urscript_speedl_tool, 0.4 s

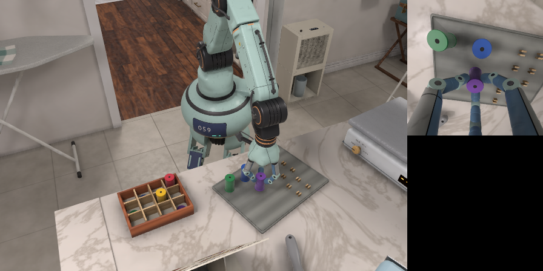R 162 812 741, 0 100 0, 95 0 32, 26, tips 0 -20 146, 18 10 146, -18 12 147. Base. Camera 882, -1 65 76, 100 2 0

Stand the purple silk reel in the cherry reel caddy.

speedl(in_tool([0.005, -0.104, -0.075, 0.02, -0.57, 0.02]), a=5)
rq_move(236)
set_thumb([0.000, 0.000, 0.000])
set_index([0.000, 0.000, 0.000])
set_middle([0.000, 0.000, 0.000])
set_base([0.000, 0.000, 0.000])
